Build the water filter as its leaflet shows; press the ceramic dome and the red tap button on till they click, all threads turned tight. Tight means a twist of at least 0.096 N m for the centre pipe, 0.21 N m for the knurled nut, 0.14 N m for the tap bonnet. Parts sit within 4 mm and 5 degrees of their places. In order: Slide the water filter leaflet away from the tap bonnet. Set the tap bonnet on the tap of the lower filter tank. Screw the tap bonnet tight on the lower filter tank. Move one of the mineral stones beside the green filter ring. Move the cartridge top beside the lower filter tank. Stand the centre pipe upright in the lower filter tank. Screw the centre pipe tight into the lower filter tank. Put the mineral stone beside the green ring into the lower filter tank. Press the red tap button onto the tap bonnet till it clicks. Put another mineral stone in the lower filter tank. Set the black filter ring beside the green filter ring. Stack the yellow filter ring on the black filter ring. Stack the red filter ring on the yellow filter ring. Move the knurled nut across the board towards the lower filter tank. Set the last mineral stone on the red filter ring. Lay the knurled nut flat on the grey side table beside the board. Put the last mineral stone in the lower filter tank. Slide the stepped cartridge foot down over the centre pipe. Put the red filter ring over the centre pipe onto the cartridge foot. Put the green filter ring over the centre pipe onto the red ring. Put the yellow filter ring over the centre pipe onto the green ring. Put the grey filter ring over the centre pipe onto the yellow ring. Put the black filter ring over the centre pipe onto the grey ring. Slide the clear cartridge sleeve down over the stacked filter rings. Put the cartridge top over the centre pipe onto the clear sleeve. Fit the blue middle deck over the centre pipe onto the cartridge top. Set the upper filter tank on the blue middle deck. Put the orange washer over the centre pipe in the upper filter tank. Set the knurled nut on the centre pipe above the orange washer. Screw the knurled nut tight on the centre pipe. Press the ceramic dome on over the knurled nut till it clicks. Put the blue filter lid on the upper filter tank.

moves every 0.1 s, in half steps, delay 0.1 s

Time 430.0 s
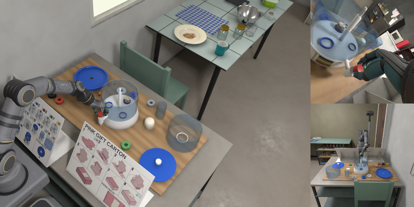C549 R455798479501600495600499502021t514521605i520554606m506556606e391707425

Rt500509498m500496498
hold
hold
hold
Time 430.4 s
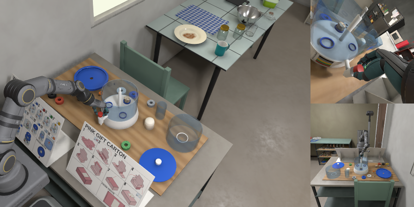C549 R455798479501600495600499502021t514521605i520554606m506556605e391707425

R502500498
hold
R504500498
hold
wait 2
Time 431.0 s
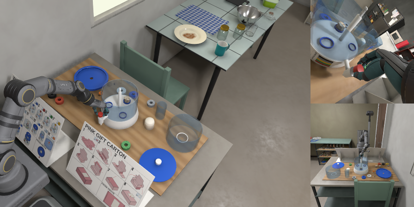C549 R456798479501600495600499502021t513521605i520554606m506556605e392707425

R500502500502500496500
R498506500501500492500
R498512500
R498514500499500494500
R500516498
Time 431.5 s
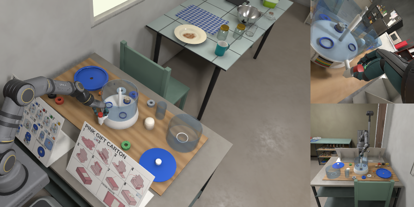C549 R456799479504600495600496503021t513521605i520554606m506556605e390708426

R500514498
R502512498
R502506500
hold
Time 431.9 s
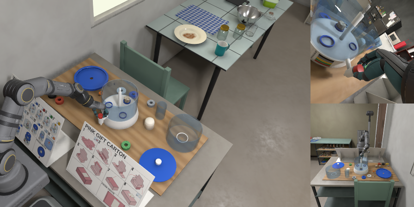C549 R455801479506600495600495502021t513521605i520554606m506556605e390709427

hold
hold
Rt500518494i498491497m500493497
Rt502529489i497485495m499487495
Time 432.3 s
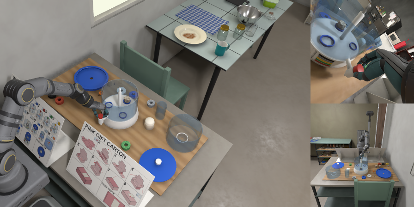C549 R456802479506600495600495502021t513521605i520554606m506556605e390709427

R500504498t504537482i497481492m499483492
R502510498
R502516498i497480492m499482492e506506503
R502520500
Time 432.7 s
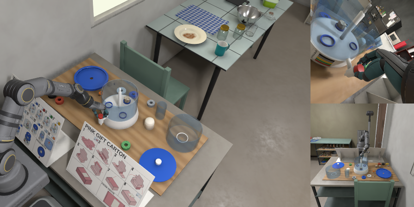C549 R455802479506600495600494502019t512523604i521553605m506556605e390709427

R502524500
R502528500
R502530498
R502530498
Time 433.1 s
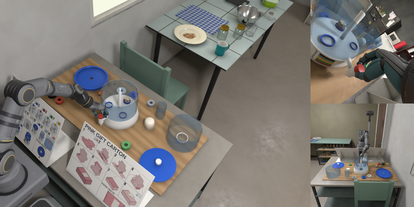C549 R455803479506600495600494502018t510523604i522551605m507555605e390710428

hold
R502528498
hold
hold
R502518498
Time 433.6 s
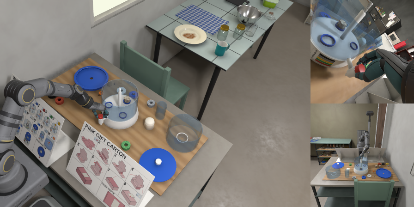C549 R456804479506600495600494502018t509522604i522551605m507555604e390710428

R500510498
R500502498
R502496498
R502494498
R502492498
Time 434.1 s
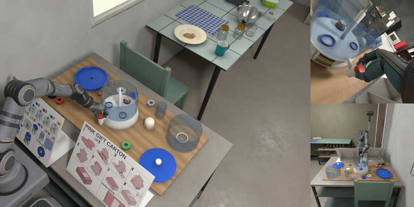C549 R455803479506600495600494502018t509522604i522551605m507555604e390710427

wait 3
Rt505528489i496487495m498487494
R502494498500502500500t502510498i498496499m499495499
Rt500499500i500501500m500501500
R502492498t500499500i500501500
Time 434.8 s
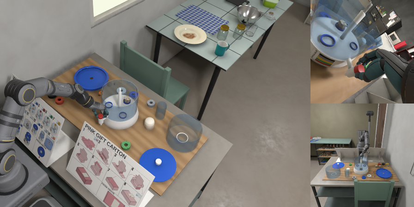C549 R455803479506600495600495502018t509522604i523551605m506555605e390709427

R500476498t500499499i500502499m501502499
R500454498500498500500t500499500i500502500m500502500
R500422498t501496500i500507500m500506500
R498398500t502492500i499513500m499510500
